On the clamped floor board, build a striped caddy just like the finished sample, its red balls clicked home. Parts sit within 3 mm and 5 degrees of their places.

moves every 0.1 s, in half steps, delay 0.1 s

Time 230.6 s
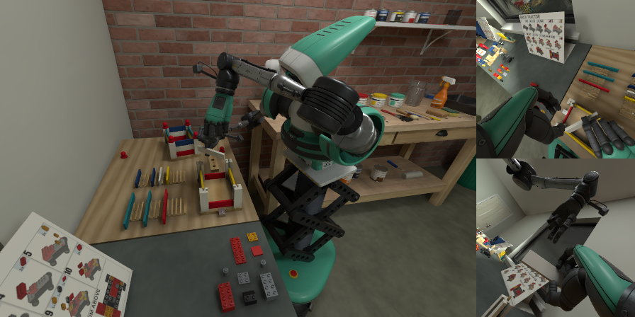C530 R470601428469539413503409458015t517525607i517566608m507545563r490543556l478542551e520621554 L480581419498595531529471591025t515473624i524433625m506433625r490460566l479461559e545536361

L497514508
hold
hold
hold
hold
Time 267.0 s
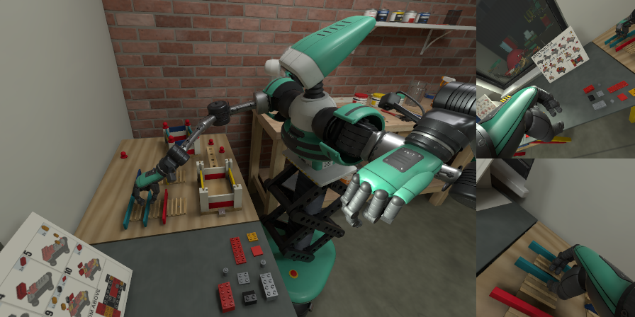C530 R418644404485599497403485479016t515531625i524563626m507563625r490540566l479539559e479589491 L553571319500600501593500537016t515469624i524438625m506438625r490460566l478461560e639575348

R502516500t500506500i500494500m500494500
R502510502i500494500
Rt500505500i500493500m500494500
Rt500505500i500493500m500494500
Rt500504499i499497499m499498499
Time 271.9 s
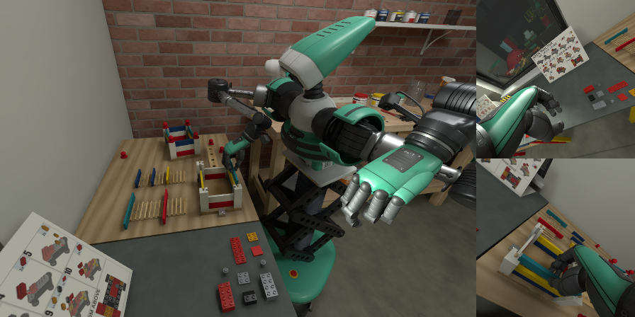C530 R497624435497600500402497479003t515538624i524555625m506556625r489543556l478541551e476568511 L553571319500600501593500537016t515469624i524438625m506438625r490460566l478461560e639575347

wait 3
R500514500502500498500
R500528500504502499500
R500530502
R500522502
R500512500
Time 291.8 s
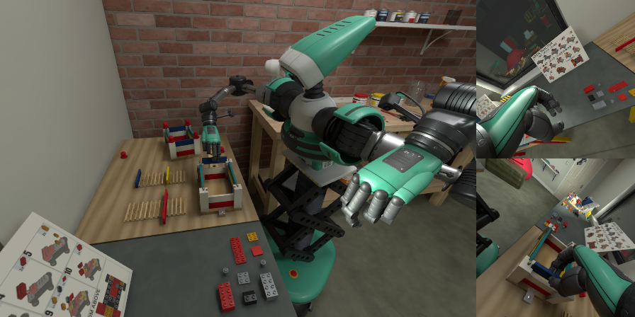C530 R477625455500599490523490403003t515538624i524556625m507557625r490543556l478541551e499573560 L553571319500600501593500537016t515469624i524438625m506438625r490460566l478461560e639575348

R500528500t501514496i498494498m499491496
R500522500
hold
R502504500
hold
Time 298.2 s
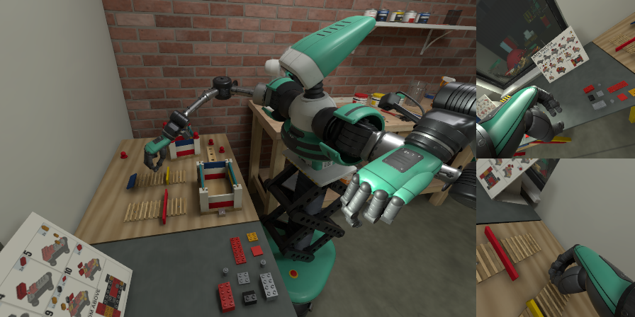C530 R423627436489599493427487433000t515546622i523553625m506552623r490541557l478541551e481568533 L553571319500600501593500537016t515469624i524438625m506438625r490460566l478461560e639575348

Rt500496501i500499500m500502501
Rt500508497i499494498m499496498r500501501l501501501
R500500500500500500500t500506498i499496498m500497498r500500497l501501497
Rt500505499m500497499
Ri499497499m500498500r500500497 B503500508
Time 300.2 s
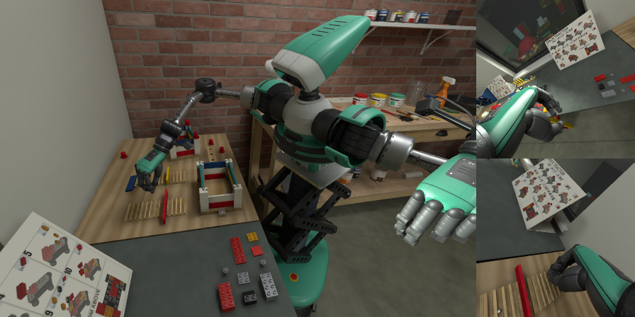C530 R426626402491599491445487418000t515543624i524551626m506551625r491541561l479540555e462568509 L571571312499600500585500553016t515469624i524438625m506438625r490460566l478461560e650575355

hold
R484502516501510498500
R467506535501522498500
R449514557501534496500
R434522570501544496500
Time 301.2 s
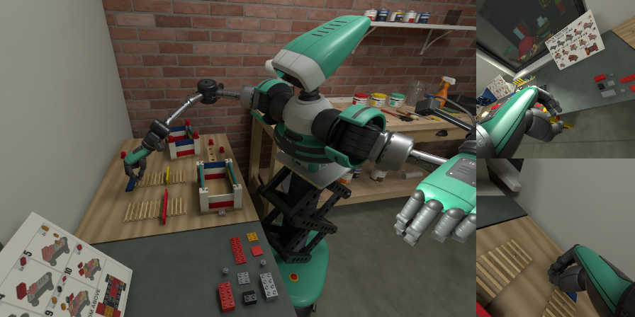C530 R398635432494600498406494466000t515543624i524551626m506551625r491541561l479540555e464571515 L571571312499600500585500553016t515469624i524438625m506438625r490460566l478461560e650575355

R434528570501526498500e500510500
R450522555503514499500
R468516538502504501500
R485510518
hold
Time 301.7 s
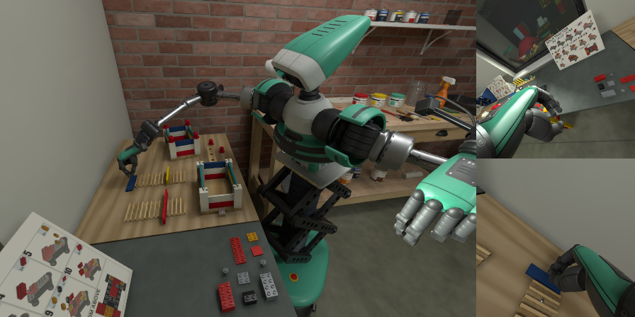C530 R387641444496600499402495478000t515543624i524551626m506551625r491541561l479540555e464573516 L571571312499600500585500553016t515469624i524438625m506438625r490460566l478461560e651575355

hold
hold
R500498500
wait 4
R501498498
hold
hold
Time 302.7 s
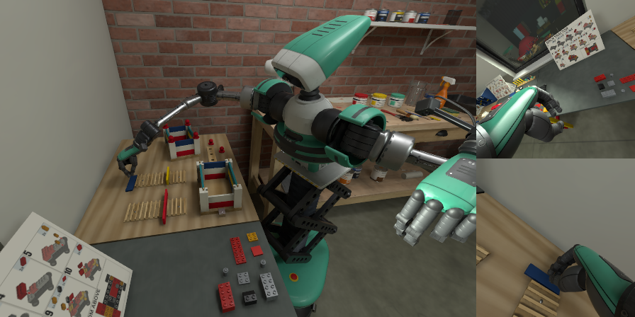C530 R386641444495600499403495478000t515543624i524551626m506551625r491541561l479540555e464573516 L571571312499600500585500553016t515469624i524438625m506438625r490460566l478461560e651575355

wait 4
R497520501
R494540500
R494542500
R498530499
R500516500
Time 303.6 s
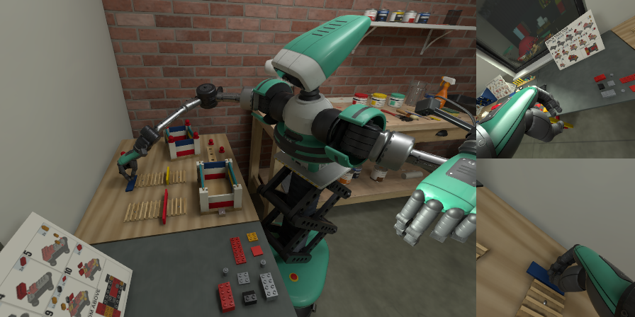C530 R385647444495600499402495478000t515543624i524551626m506551625r491541561l479540555e463576514 L571571312499600500585500553016t515469624i524438625m506438625r490460566l478461560e651575355

hold
hold
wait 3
R502500501
R502502501
hold
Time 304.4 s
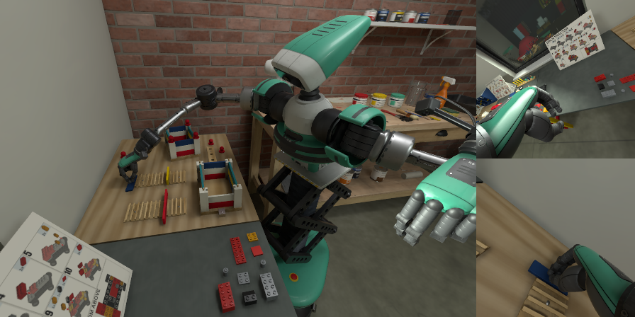C530 R385649444495600499402495478000t515543624i524551626m506551625r491541561l479540555e463577513 L571571312499600500585500553016t515469624i524438625m506438625r490460566l478461560e651575355

R500504500t500505499m500497499r499500500
Rt501508497i499495498m500496498r499501499l500500499
R497504501t501509497m500495498
R492504499t501512495i498493497m499494496r500501498
R486504497t501512495r500501498l500501498
R484502497t500505499i499497499m500497499r500501497
R484500497t500502499i499498499m500499500r500501498
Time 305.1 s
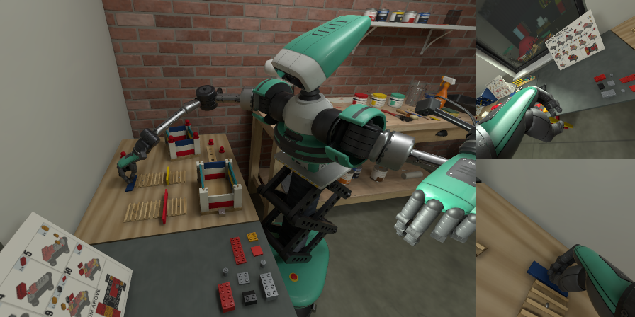C530 R383650444495600499402495478000t515545624i524551625m506550625r490542559l478541553e463578511 L571571312499600500585500553016t515469624i524438625m506438625r490460566l478461560e651575355

R487500495r500500501l501499500
R486502497t500502498i499498499r500499502l501499502
R484500497t500503499r500499503
R484500497
R486500497
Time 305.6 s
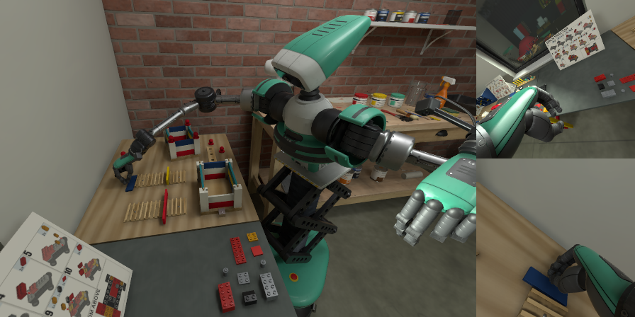C530 R380650443495600499402495478000t515543624i524551625m506551625r490542560l479540554e462578508 L571571312499600500585500553016t515469624i524438625m506438625r490460566l478461560e651575355

R488500498
hold
R498500499
hold
hold
R504482495501502498500
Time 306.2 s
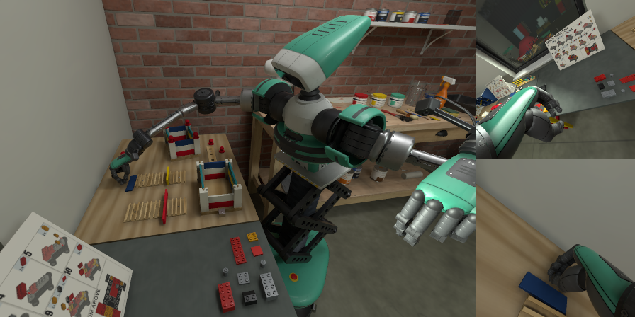C530 R377650442495600499402495478000t515543624i524551625m506551625r490542560l479540555e462579506 L571571312499600500585500553016t515469624i524438625m506438625r490460566l478461560e651575355

R511468487502502494500
R522472474502502488500
R532486462505502480500i499497499
R531494464505502480500
R525496470503502484500
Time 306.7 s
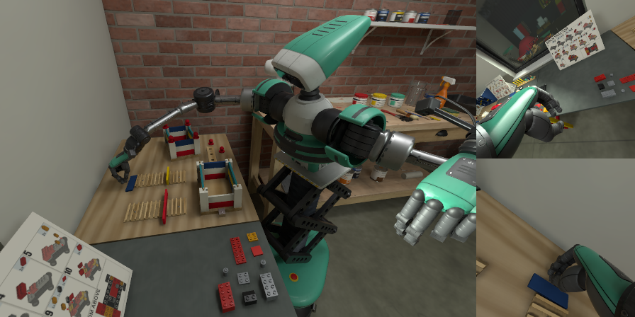C530 R383645436506600501402506480000t515543624i524551625m506551625r490542560l479540555e461577501 L571571312499600500585500553016t515469624i524438625m506438625r490460566l478461560e651575355

R513498486503502491500
R506498496
hold
hold
hold
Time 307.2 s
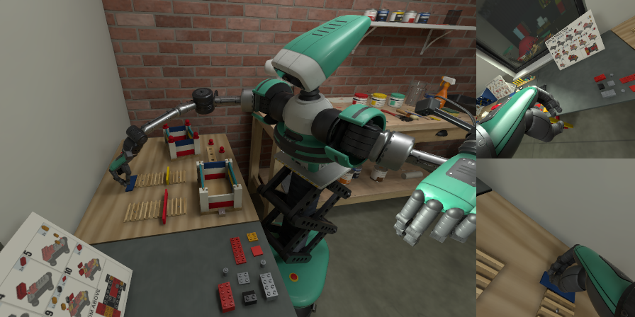C530 R386645433512599503403512481000t515543624i524551625m506551625r490542560l479540555e461577498 L571571312499600500585500553016t515469624i524438625m506438625r490460566l478461560e651575355

hold
R499500502
hold
R499500502
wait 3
Rt500502499i500500501m500498499
Rt500490502i502514503m499493493
Rt500473503i498534503m499487474r500500502l500500501
Rt497454500i495542500m500489458r500498503l501499502
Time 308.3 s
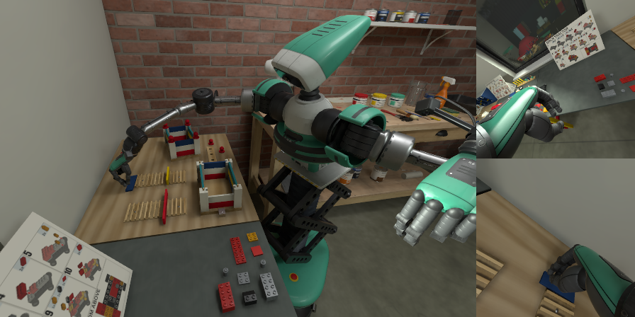C530 R386645434512599503403512481000t515542624i524554627m506550624r490542560l479540555e461577499 L571571312499600500585500553016t515469624i524438625m506438625r490460566l478461560e651575355

Rt500460499i492538497m501498461r500499505l501498503
Rt501471497i495525495m501504477r500499503l500499504
Rt501485497i495513496r500500502l500500502
Rt500492498m500502497r500500501l500500502
Rm500502497r500500501
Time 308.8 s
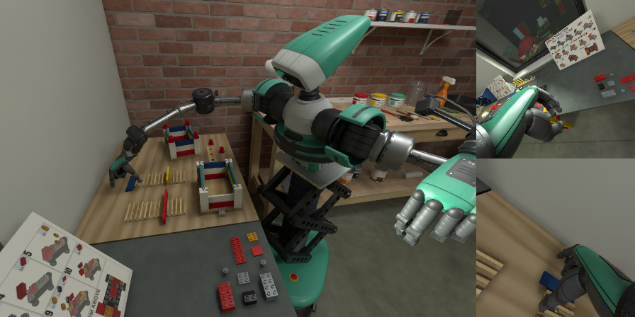C530 R386645434512599503403512481067t515491624i517604624m506542577r490540565l479539559e461577499 L571571312499600500585500553016t515469624i524438625m506438625r490460566l478461560e651575355

Rt500507501i499496501
Rt501511501i500491501
Rt500512501i500488501
Rt500509498i500493499
Rt500510493
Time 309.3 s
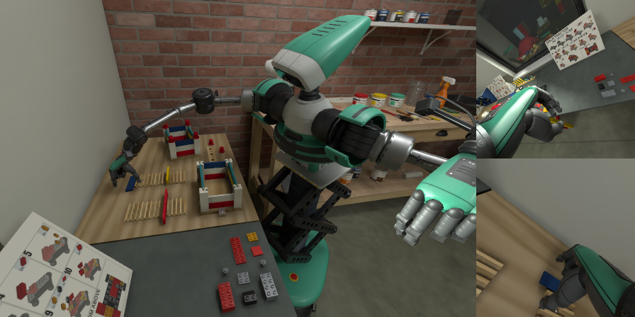C530 R386645434512599503403512481054t515499625i515593627m506544575r490540566l479539560e461577499 L571571312499600500585500553016t515469624i524438625m506438625r490460566l478461560e651575355

Rt500512485i500496491
Rt500511484i500490484
Rt500504491i501489483
Rt500503496i501493491
Rt501504498i500501504m500500499r500500499l500500499
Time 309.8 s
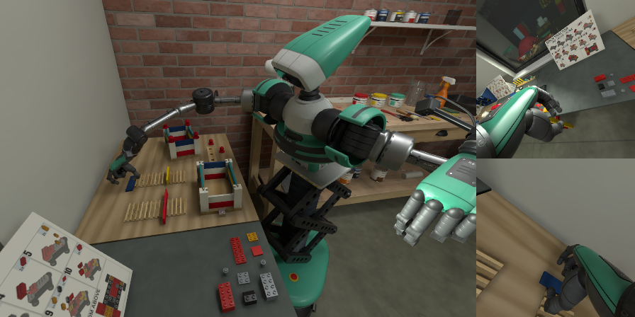C530 R386645434512599503403512481031t516515609i515579612m506544575r490540566l479539560e461577499 L571571312499600500585500553016t515469624i524438625m506438625r490460566l478461560e651575355

Rt500501498i500500499m500500499r500501500l500501500
Rt500500501i500500498r500501500
Rt500503500i501494494m500500498r500500499l500500499
Rt500501499i500499498m500500501r500499500l500499500
Rt500503498i500498498m500500501
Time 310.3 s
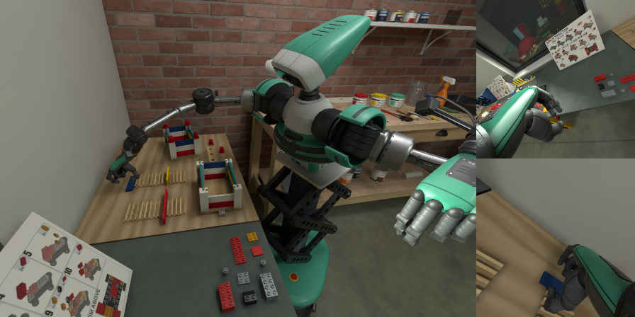C530 R386645434512599503403512481027t516518608i516575608m506544573r490541565l479539559e461577499 L571571312499600500585500553016t515469624i524438625m506438625r490460566l478461560e651575355

Rt500499499i500501500r500500501l500500501
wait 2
R504516501498500499500
R506532502
R506536502
R506530500
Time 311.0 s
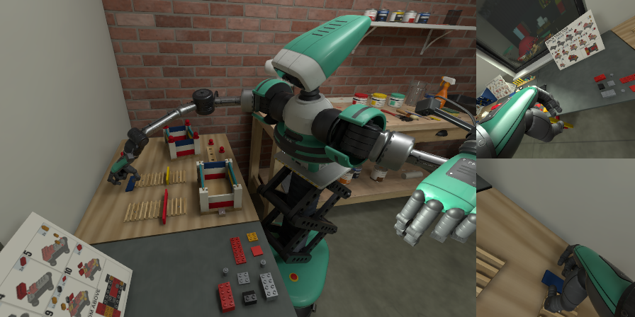C530 R386648434512599502403512481027t516518607i516576607m506544574r490540566l478539560e461579499 L571571312499600500585500553016t515469624i524438625m506438625r490460566l478461560e651575355

R506526502500498500500
R504520501e499502496
R502512501
hold
hold
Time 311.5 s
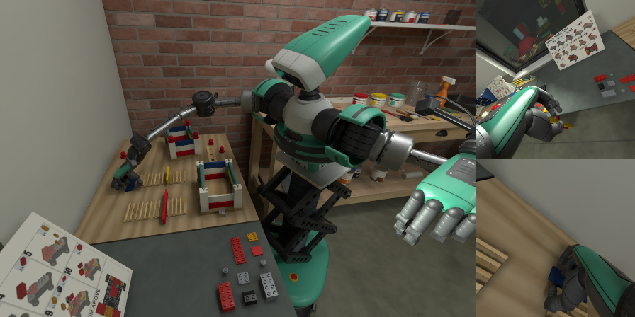C530 R387655434512599502403512480027t516518607i516576607m506544574r490540566l478539560e461580498 L571571312499600500585500553016t515469624i524438625m506438625r490460566l478461560e651575355

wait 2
R500500500
R500502500
hold
R502502501
hold
R499502502
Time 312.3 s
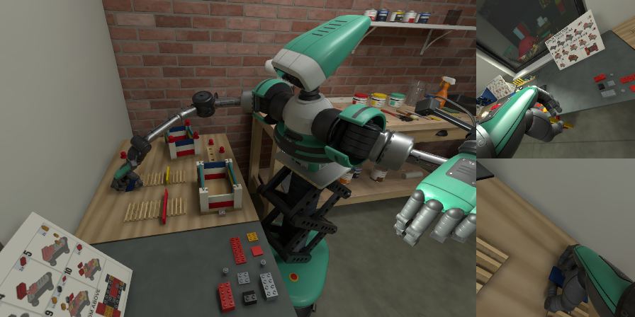C530 R387655434512599502403512480027t516518607i516576607m506544574r490540566l478539560e461581498 L571571312499600500585500553016t515469624i524438625m506438625r490460566l478461560e651575355

hold
hold
hold
Rt501505500i501495500
hold
Ri500495500
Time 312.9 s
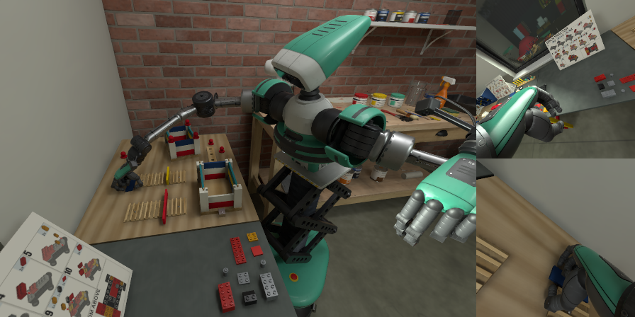C530 R387656434512599502403512480022t517521607i517572607m506544574r490540566l478539560e461581498 L571571312499600500585500553016t515469624i524438625m506438625r490460566l478461560e651575355

Rt500502500i500495500
Rt500501500i500495500
Rt500499500i501495500
Rt500496500i501495500
Ri501495500
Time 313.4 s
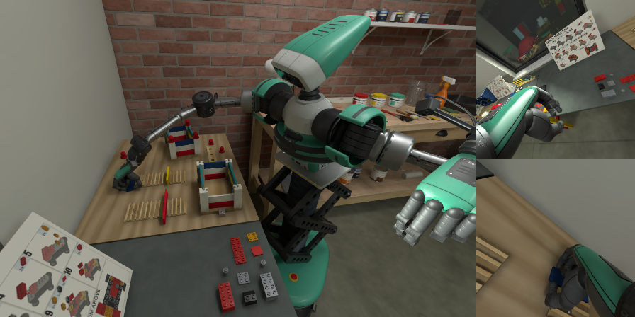C530 R387656434512599502403512480018t517522607i518566608m506544574r490540566l478539560e461581498 L571571312499600500585500553016t515469624i524438625m506438625r490460566l478461560e651575355

Ri500498500
Rt500504499i500499499m500500499r500500499l501500499
Rt500506499i500497498m500500497r500500497l501500497
Rt500506499
Rt500504500m500500497r500500497l501500497
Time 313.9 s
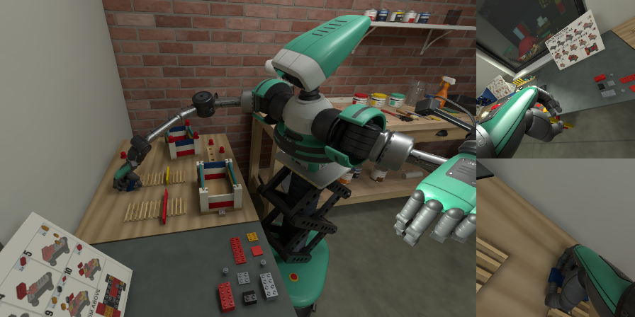C530 R387656434512599502403512480015t517523606i518565607m506544572r490540565l479539558e461581498 L571571312499600500585500553016t515469624i524438625m506438625r490460566l478461560e651575355

Rt500503499i500496499m500500497r500500497l501500497
Ri501495499m500500497r500500497
R500502500m500500497r500500497l500500498
Ri501495498m500500497r500500497l500501498
hold
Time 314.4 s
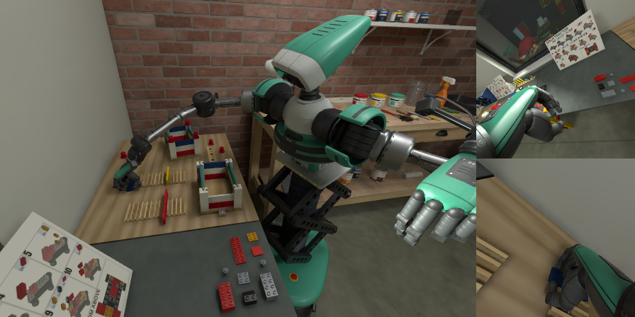C530 R387655434512599502403512480015t517525607i518565608m506544567r490540560l479539554e461581498 L571571312499600500585500553016t515469624i524438625m506438625r490460566l478461560e651575355

Rm500500497r500501498
hold
Rm500501498l500501499
hold
Rr499501499
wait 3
Rt500505498i502491496m500500501r500501500
Rt500510496i502487494
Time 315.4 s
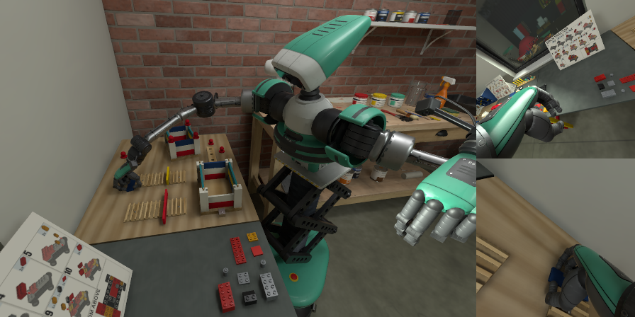C530 R387655434512599502403512480015t517525607i518565608m506545564r490542557l479541552e461581498 L571571312499600500585500553016t515469624i524438625m506438625r490460566l478461560e651575355

Rt500512495i502486493m501500500r500501499
Rt500513495i502484493m500500499l500501499
Rm500500498
Rr500501499
hold
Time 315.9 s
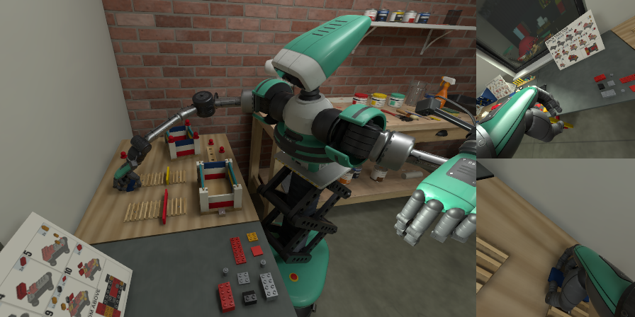C530 R387655434512599502403512480015t517525607i517565608m506545563r490543557l478542551e461581498 L571571312499600500585500553016t515469624i524438625m506438625r490460566l478461560e651575355

hold
R498492499
R496482499
R498468499
R502460501
R502458501
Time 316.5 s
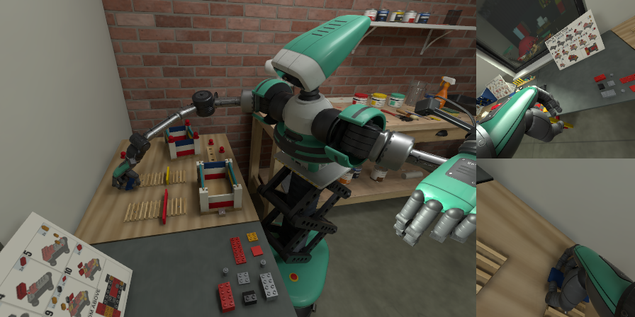C530 R387651434512599502403512480015t517525608i517565609m506545563r490543556l478542551e461578499 L571571312499600500585500553016t515469624i524438625m506438625r490460566l478461560e651575355

R502464501
R502478501
R502492501
hold
hold
